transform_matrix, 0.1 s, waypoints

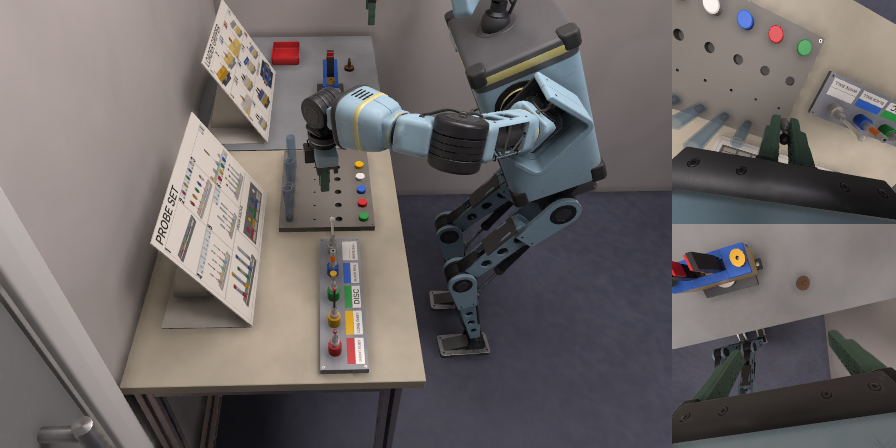R 380 -441 218, 0 0 -100, 0 -100 0, 110. L 529 282 120, 1 0 -100, -16 99 -1, 11. Base. Camera 516 1237 935, -1 -71 -70, -100 2 0
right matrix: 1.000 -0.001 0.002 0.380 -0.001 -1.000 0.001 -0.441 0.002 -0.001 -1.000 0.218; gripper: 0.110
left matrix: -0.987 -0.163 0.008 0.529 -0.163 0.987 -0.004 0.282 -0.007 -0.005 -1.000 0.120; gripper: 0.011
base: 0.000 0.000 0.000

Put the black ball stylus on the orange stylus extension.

right matrix: 1.000 -0.001 0.002 0.380 -0.001 -1.000 0.000 -0.441 0.002 0.000 -1.000 0.218
left matrix: -0.548 -0.836 0.005 0.523 -0.837 0.548 -0.004 0.346 0.001 -0.007 -1.000 0.138; gripper: 0.000
